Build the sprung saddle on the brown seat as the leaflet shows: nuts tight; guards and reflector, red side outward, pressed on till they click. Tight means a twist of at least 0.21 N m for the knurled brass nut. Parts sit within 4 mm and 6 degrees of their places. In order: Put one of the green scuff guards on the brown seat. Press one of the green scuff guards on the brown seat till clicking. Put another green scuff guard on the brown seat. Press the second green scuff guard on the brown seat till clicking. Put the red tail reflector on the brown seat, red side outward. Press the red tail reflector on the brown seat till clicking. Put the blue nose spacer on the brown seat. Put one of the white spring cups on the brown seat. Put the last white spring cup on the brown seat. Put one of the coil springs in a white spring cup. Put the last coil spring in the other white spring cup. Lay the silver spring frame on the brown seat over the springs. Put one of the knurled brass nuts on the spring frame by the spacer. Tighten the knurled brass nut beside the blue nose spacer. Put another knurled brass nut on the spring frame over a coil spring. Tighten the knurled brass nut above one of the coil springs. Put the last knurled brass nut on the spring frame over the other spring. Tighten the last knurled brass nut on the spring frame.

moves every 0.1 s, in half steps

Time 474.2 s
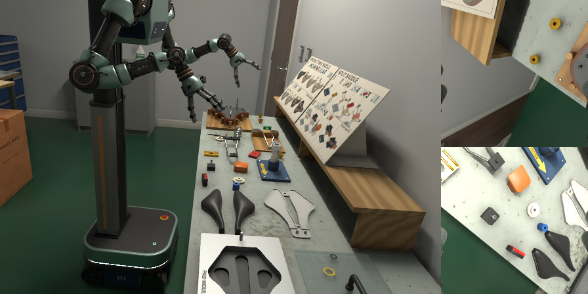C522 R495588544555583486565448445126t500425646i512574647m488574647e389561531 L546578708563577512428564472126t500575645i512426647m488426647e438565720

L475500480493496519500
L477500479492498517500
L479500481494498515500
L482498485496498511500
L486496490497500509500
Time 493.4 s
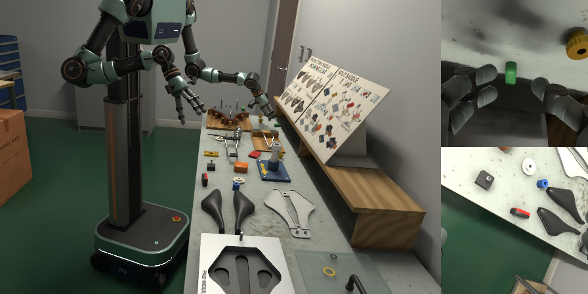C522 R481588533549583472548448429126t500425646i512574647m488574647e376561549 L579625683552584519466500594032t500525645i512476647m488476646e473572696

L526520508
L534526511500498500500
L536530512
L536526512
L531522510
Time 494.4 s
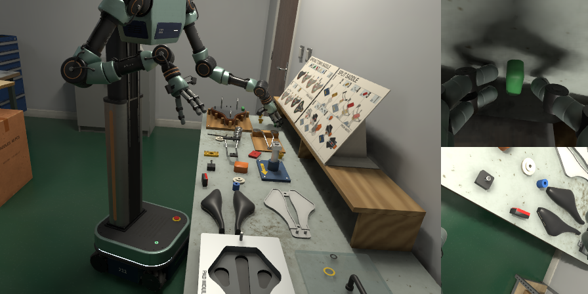C522 R481588533549583472548448429126t500425646i512574647m488574647e376561549 L592635687552584519465500594031t500525645i512477646m488476646e487567692

hold
Lt500495500i500504500m500505500
hold
Lt500495500i500504500m500505500
Lt500495500i500504500m500505500
Lt500495500i500504500m500505500
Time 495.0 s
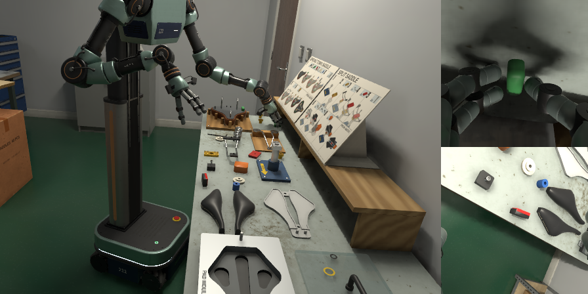C522 R481588533549583472548448429126t500425646i512574647m488574647e376561549 L592635687552584519465500594019t500518645i512480646m488483647e487567692

Lt500495500i500504500m500505500
Lt500495500i500504500m500505500
Lt500495500i500504500m500505500
Lt500495500i500505500m500505500
L496502502t500499500i500501500m500501500
Lt500496498i500503499m500503499
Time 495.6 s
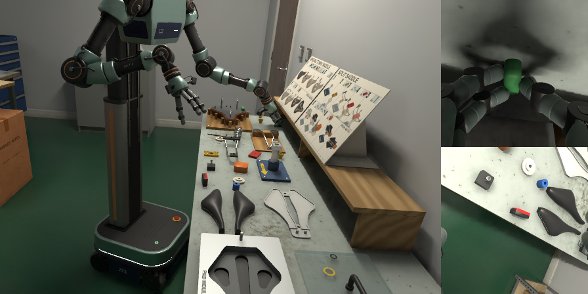C522 R481588533549583472548448429126t500425646i512574647m488574647e376561549 L592635687552583519465500594011t500513646i512483647m488488647e487567692

Lt500493496i500505498m500505497
hold
Lt500493497i500506498m500506498
hold
hold
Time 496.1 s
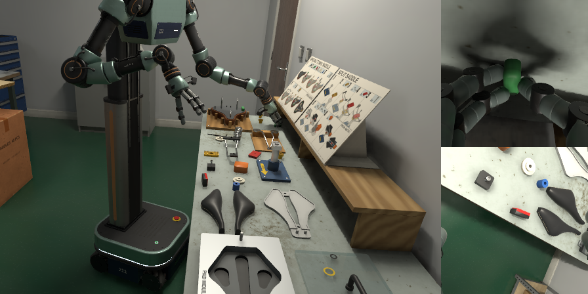C522 R481588533549583472548448429126t500425646i512574647m488574647e376561549 L593635687552583519465500594009t500512645i512483646m488488647e487567692

L488502499498498501500
L478500495
L465500490
L455500487
L451500485
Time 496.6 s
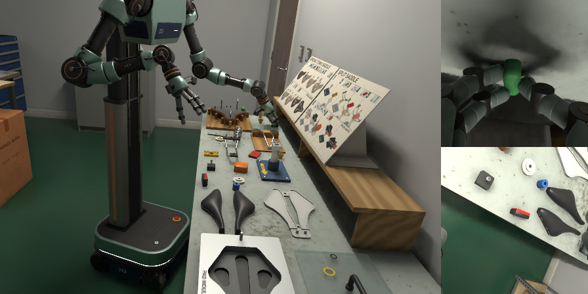C522 R482588533549583472548448429126t500425646i512574647m488574647e376561549 L587635685551584519464501593009t500512645i512483646m488488647e481569693

L451500483
L451500483
L453500484
L453500484
L455500483
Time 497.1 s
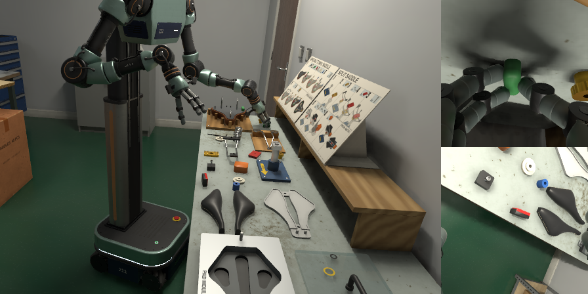C522 R481588533549583472548448429126t500425646i512574647m488574647e376561549 L574635681551584519464501593009t500512645i512483646m488488647e469573693

L464502488t500494498m500505498
L475504494
L485504496
Lt500493498
hold
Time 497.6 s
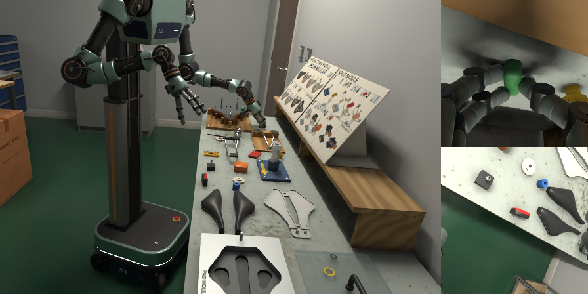C522 R481588533549583472548448429126t500425646i512574647m488574647e376561549 L569635678552584519464501593009t500512646i512484646m488488647e464574692

hold
Lt500497498i500503499m500503499
Lt500500499i500501500m500501500
Lt500502500i500498500m500498500
Lt500503500i500497500m500497500
Lt500503500i500495500m500495500
Lt500509500i500490501m500490500
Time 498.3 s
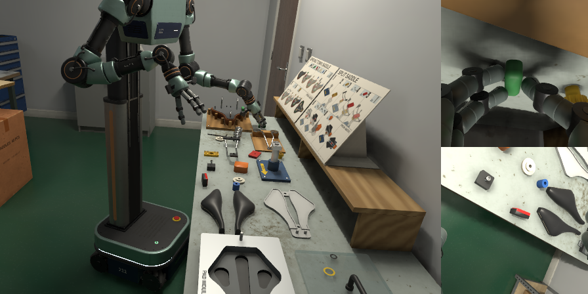C522 R481588533549583472548448429126t500425646i512574647m488574647e376561549 L569636678551584519464501593015t500516646i512483645m488486647e464574692

Lt500513500i500483501m500486500
Lt500510500i500481501m500490500
Li500482501
Li500486501
Li500490501
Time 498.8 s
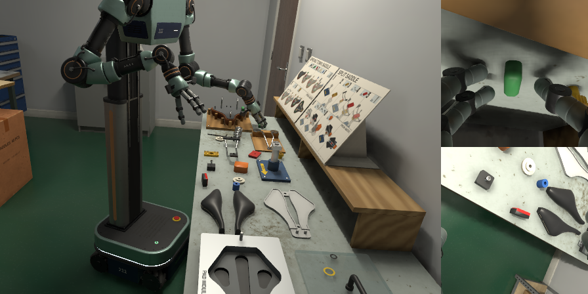C522 R481588533549583472548448429126t500425646i512574647m488574647e376561549 L569636679551584519464501593041t500528646i512466645m488473647e464574692

hold
Li500494502
Li500496502
Li500497502
L500492500t500508500i500489501m500492500
L501472502
L503452501505508506500i500495500
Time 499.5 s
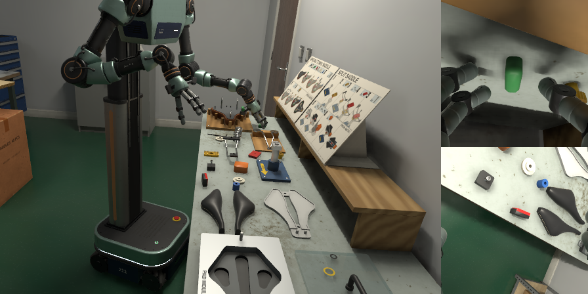C522 R481588533549583472548448429126t500425646i512574647m488574647e376561549 L569633678551584519464501593054t500533646i512456647m488468647e464574692

L501446502511522515500i500506499
L503454501516538521500i500510499
L505472502519548527500
L505484502518552529500i500505500
L505488502516554530500
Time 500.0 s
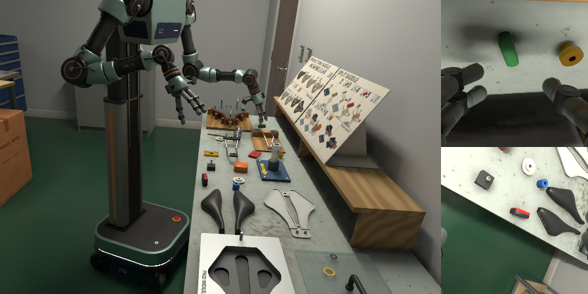C522 R481588533549583472548448429126t500425646i512574647m488574647e376561549 L570624678540591515499484599054t500536646i512464646m488466647e471572695

L505488502513556529500
L505488502510556528500
L503488503508556527500
L503486503507558525500
L503486503505558526500
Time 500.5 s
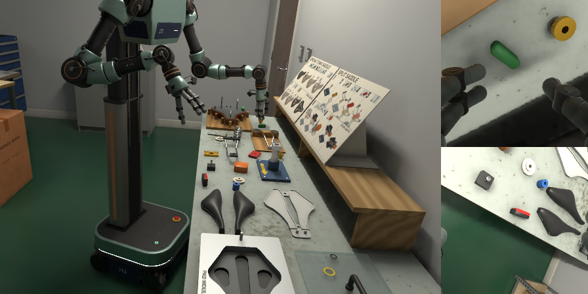C522 R481588533549583472548448429126t500425646i512574647m488574647e376561549 L571621679521597508553481583053t500536646i512465647m488466647e482568697

L505488502503560525500
L505490502500560524500
L505494502497560523500
L503504501497550519500
L500518500497534512500
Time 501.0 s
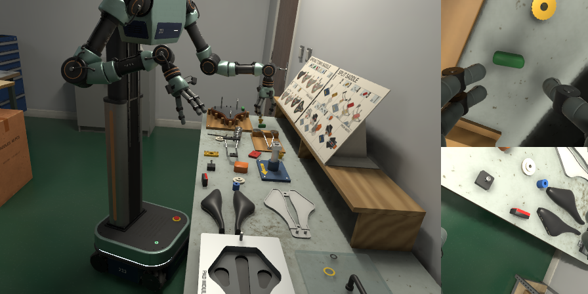C522 R482588533549583472548448429126t500425646i512574647m488574647e376561549 L572620679503600502590497544053t500536646i512465647m488465647e493563696

L498522501496520506500
L498512501499508503500
hold
hold
hold
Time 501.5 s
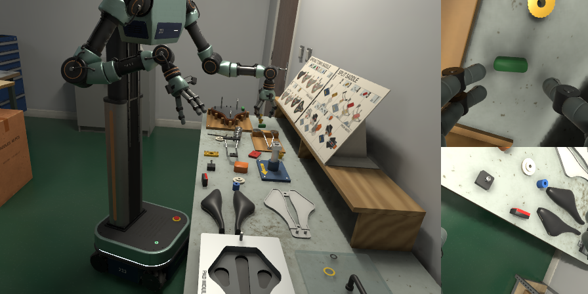C522 R481588533549583472548448429126t500425646i512574647m488574647e376561548 L572624679499600501593500535053t500536646i512465647m488465647e494562695

L497516499499502498500
L496532500
L494540501499502498500
L496540502499502498500
L496538502
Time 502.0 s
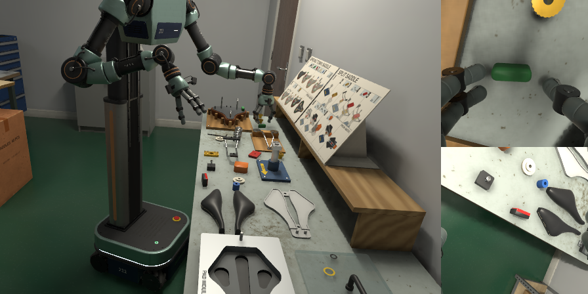C522 R481588533549583472548448429126t500425646i512574647m488574647e376561549 L571632679500600500594500534053t500536646i512465647m488465647e494563694

L498528501
L498516501
L498504501
hold
hold
Lt500496500i500504500m500504500
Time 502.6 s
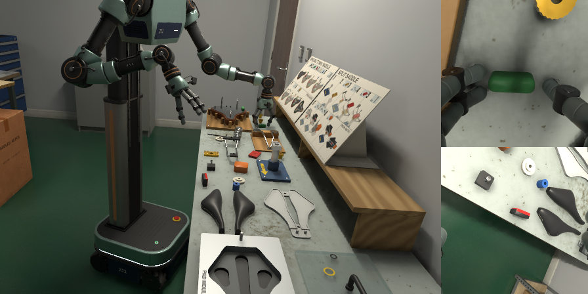C522 R481588533549583472548448429126t500425646i512574647m488574647e376561549 L571636679501600500594499534053t500536646i512466647m488466647e494563693

Lt500495500i500505500m500505500
Lt500495500i500505500m500505500
Lt500495500i500505500m500505500
Lt500495500i500505500m500505500
Lt500495500i500505500m500505500
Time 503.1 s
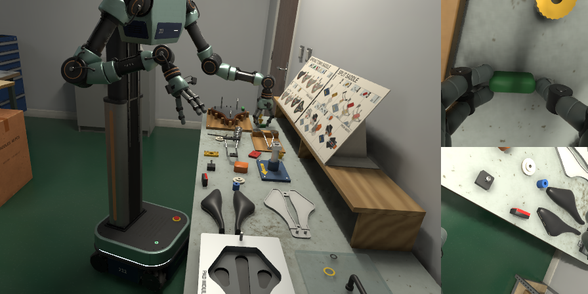C522 R481588533549583472548448429126t500425646i512574647m488574647e376561549 L571636679501600500594499534038t500528646i512473647m488473647e494563693

Lt500498500i500505500m500505500
Lt500497499i500502499m500502499
Lt500493498i500504499m500504499
Lt500489497i500506498m500506498
Lt500489497i500507498m500507498
Li500508498m500508498
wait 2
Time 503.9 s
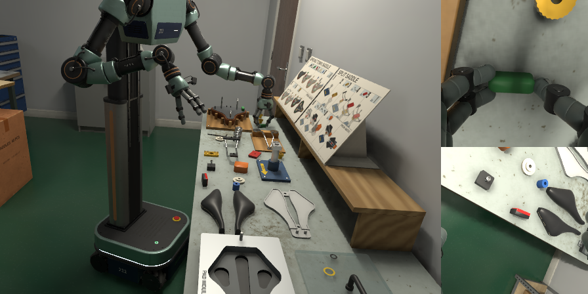C522 R482588533549583472548448429126t500425646i512574647m488574647e376561549 L571636679501600500594499534035t500526645i512474646m488474646e494563693

L498482501
L498464501
L493442503500494496500
L484428507500488489500
L474428511498480481500
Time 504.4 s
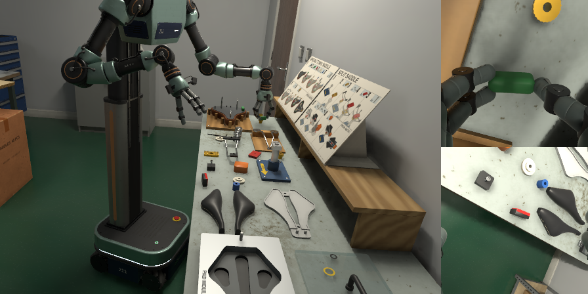C522 R482588533549583472548448429126t500425646i512574647m488574647e376561549 L570623680506600500592494539035t500526645i512474646m488474646e490565698

L467438515496474477500
L465444516496472476500
L465446516496472476500
L465446514493472475500
L465446514490472474500
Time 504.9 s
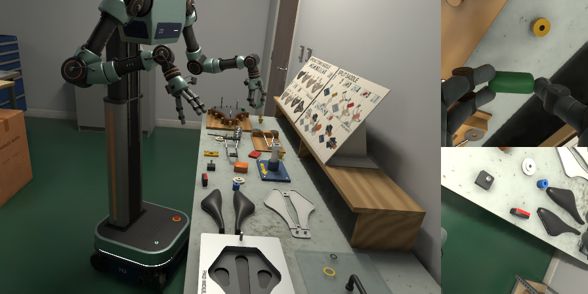C522 R481588533549583472548448429126t500425646i512574647m488574647e376561549 L561608684529596500575477562035t500526645i512474646m488474646e474567713

L467446515489472474500
L467446515489474476500
L473456512491480480500
L479468507493484485500
L488482503496492491500
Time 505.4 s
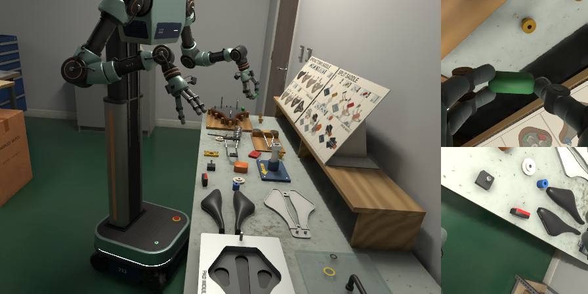C522 R481588533549583472548448429126t500425646i512574647m488574647e376561549 L555597686546589500556470577035t500526645i512474646m488474646e463562729

hold
hold
hold
L498498501 B499499501
B492495510
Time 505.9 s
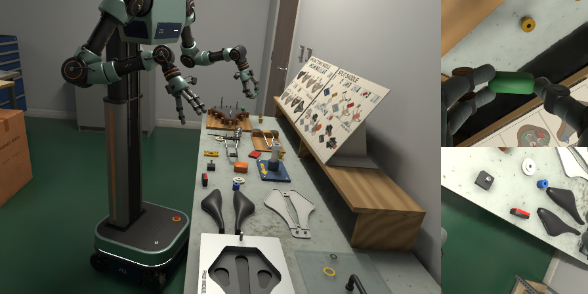C522 R482588533549583472548448429126t500425646i512574647m488574647e376561548 L555597687547588500556470577035t500526645i512474646m488474646e463561730

B479486526
B467478542
B461473549
B462474548
B468479540
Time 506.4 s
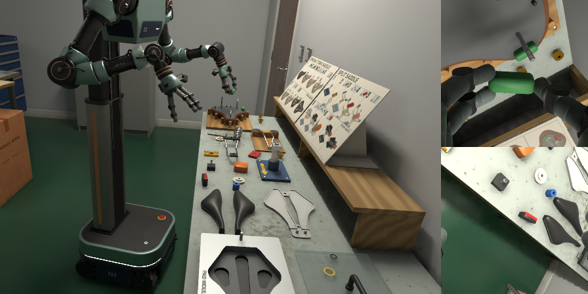C522 R474588538553582480558447438126t500425646i512574647m488574647e370561537 L522596701547588508543470585035t500526645i512474646m488474646e430560731

B483489522
hold
hold
L510508506499498502500
hold
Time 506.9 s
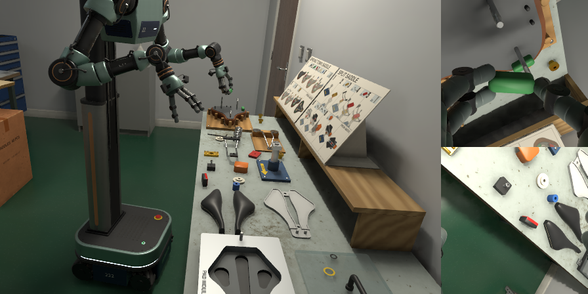C522 R477589539553583481560448439126t500425646i512574647m488574647e370562535 L521598704545589508541471586035t500526645i512474646m488474646e422561729

hold
L489492497
hold
hold
hold
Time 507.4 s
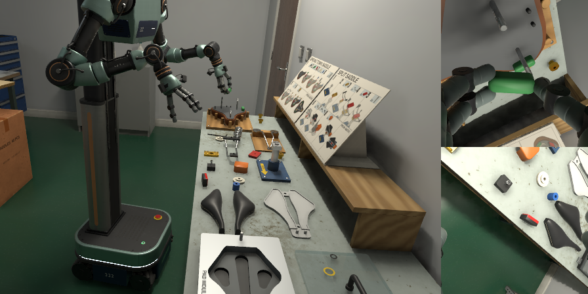C522 R475588539553583481560448439126t500425646i512574647m488574647e369561535 L520597703546588509541470586035t500526645i512474646m488474646e422561729

hold
L488498503496492507500
L474498504489482515500
L465500507483472525500
L461502510481464531500
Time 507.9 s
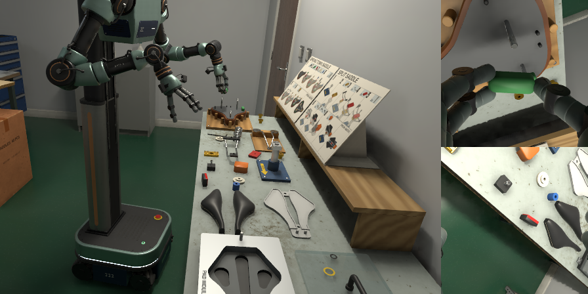C522 R475588539553583481560448439126t500425646i512574647m488574647e369561535 L514597704532594506530483594035t500526645i512474646m488474646e424559732

L460504512481460533500
L458508512484460535500
L459524510488462534500
L465542507491468529500
L476554504494480518500
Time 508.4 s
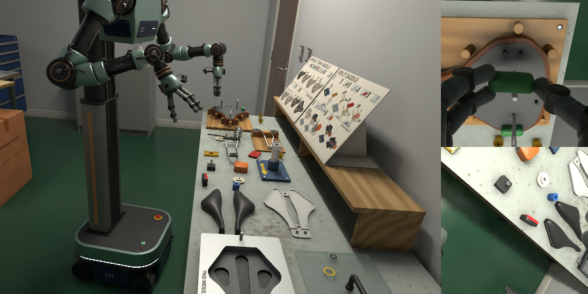C522 R475588539553583481560448439126t500425646i512574647m488574647e369561535 L504605707503600500500500600035t500526645i512474646m488474646e428557733

L490558502498492509500
L496558501500498502500
L498550500
L498528499
hold
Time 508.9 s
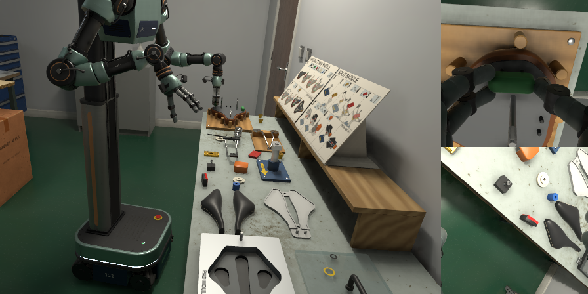C522 R475588539553583481560448439126t500425646i512574647m488574647e369561535 L504617707501600500498500600035t500526645i512474646m488474646e426562727

L498498500
hold
L498500500
L498504500
L500510500
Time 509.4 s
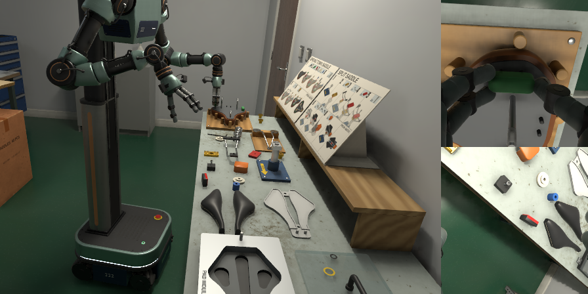C522 R475588539553583481560448439126t500425646i512574647m488574647e369561535 L504618707501600500498500600035t500526645i512474646m488474646e426562726

L500514500
L498514500
L498512500
L498510500
L498506500
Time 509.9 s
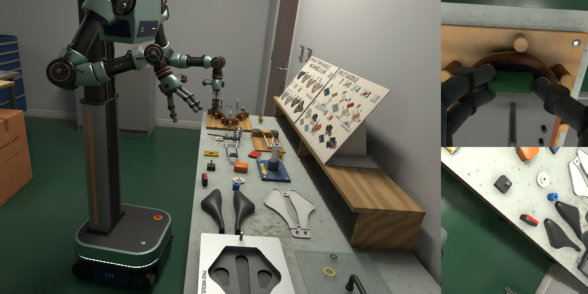C522 R475588539553583481560448439126t500425646i512574647m488574647e369561535 L504621707501600500498500600035t500526645i512474646m488474646e425564724

hold
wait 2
Lt500495499i500504499m500504499
Lt500499500i500501500m500501500
Lt500501500i500499500m500498500
Lt500503500i500497500m500497500
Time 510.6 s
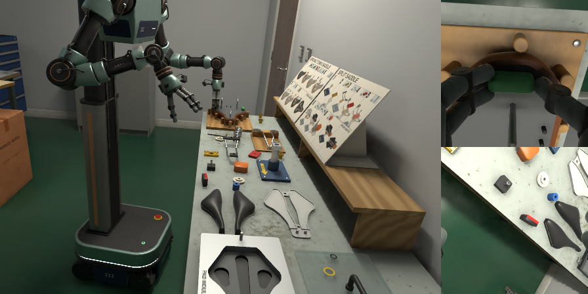C522 R475588539553583481560448439126t500425646i512574647m488574647e369561535 L504621707501600500498500600038t500527646i512473647m488472647e425564724

Lt500504500i500496500m500496500
Lt500505500i500495500m500496500
hold
Li500498500
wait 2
L498488499
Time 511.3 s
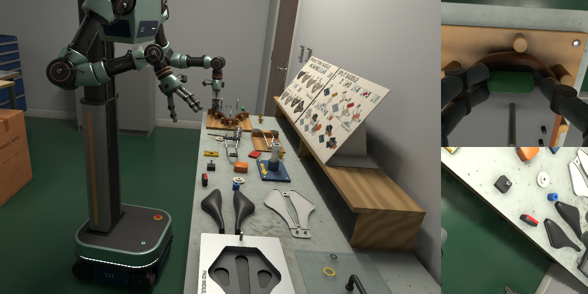C522 R475588539553583481560448439126t500425646i512574647m488574647e369561535 L504621707501600500498500600048t500533645i512468647m488468647e425564724

L499472496
L498468484
L499478461
L499494453
L499506463
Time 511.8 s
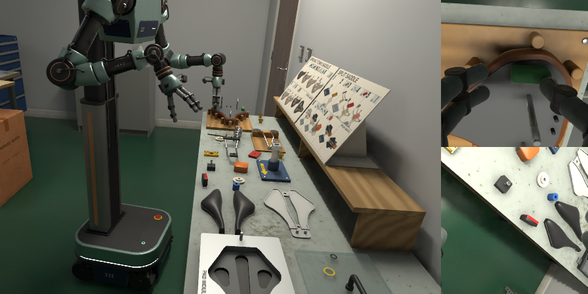C522 R475588539553583481560448439126t500425646i512574647m488574647e369561535 L504616701502600500498500600048t500533645i512468647m488468647e426566720

L497514480
L498514492
L498516500
L498522500
L498528500
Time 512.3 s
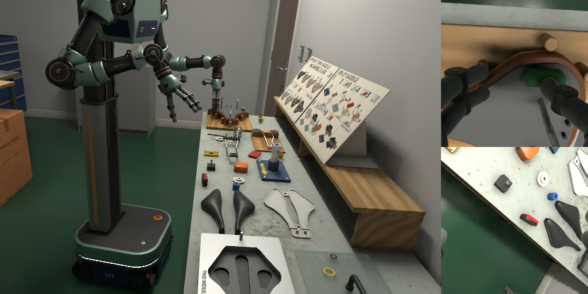C522 R475588539553583481560448439126t500425646i512574647m488574647e369561535 L504618698502600502498498600048t500533645i512468647m488468647e426568715

L498532500
L498534500
Lt500500502
Lt500500503
hold
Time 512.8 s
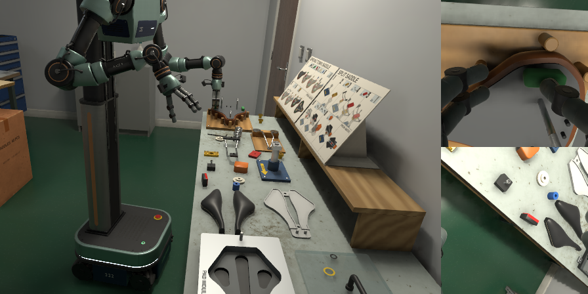C522 R475588538553583481560448439126t500425646i512574647m488574647e369561535 L504619698502600505498495600048t500533644i512468647m488468647e426569713

hold
L499520502t500501503
L499504502t500501503
L499492504
L499482504
L499482502
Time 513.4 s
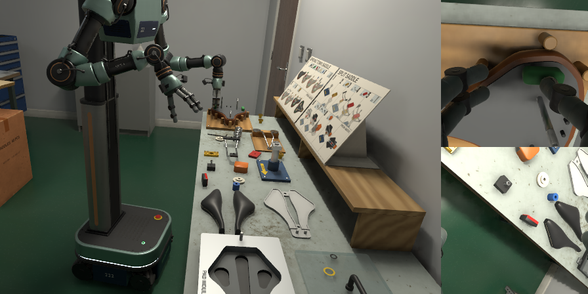C522 R476588539553583481560448439126t500425646i512574647m488574647e369562535 L504617698501600502498498600049t500534647i512468647m488468647e426568716

Lt500500499
L496496499
Lt500500498
L498496500t500493499i500504500m500504500
L498478500t500494499i500505500m500505500
